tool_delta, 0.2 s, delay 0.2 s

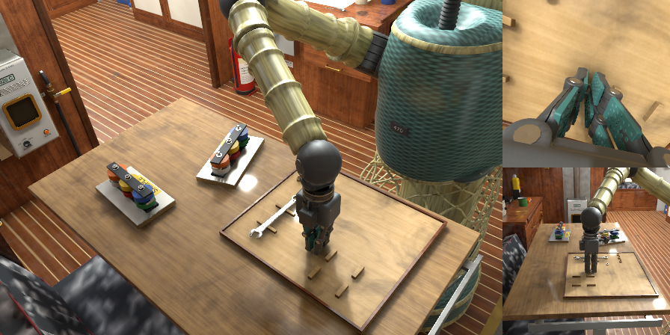R 80 771 642, 0 100 0, 78 0 -63, 8. Camera 1653, -6 64 76, 100 9 0

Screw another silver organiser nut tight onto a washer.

R505473431500500485497
